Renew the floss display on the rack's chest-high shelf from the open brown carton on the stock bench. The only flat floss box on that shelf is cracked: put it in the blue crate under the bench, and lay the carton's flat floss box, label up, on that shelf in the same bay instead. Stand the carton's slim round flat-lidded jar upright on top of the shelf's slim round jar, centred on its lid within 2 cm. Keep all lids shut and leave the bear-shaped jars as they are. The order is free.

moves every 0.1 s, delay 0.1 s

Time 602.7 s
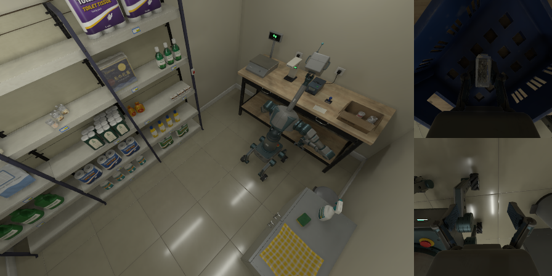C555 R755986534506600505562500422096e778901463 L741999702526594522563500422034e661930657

hold
hold
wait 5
L496476497
L493454494
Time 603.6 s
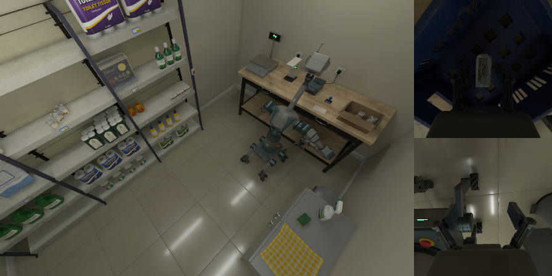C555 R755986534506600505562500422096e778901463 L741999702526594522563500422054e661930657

L491449492
L489457487500500499503
L481471478
L473484468500500499504
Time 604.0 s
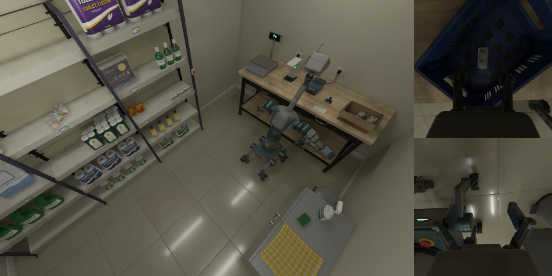C555 R755986534506600505562500422096e778901463 L737994698527594522563500422056e648928661

L469493462501500499500
L467496459501500499503e460497491
L466497458
L466496458500501499500
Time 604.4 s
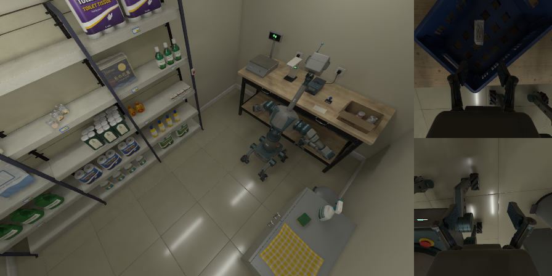C555 R755986534506600505562500422096e778901463 L724990683528593523563500422063e631927658

L466497458501500499500
L466497458501500499505
L466497458
L466497459501500499503
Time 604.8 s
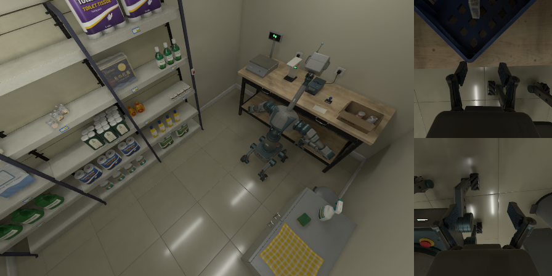C555 R755986534506600505562500422096e778901463 L709989666530592524563500422068e614925653

L466497459
L466497459501500499500e471487485
L467497459e473487485
L467497458501500499505e474487482
